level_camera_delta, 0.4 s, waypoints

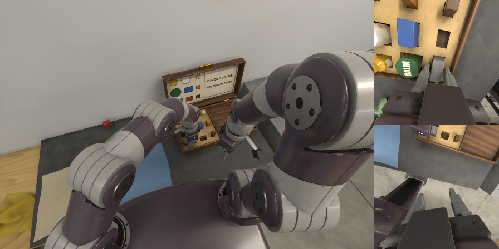R 146 581 268, 0 100 1, 72 -1 70, 61. L 12 784 412, 0 100 1, 32 1 -95, 36. Base. Head -14 57. Camera 836, 0 84 54, 100 0 0

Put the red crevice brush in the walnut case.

R499500499500500500500 L487449500500499500506 B500500500
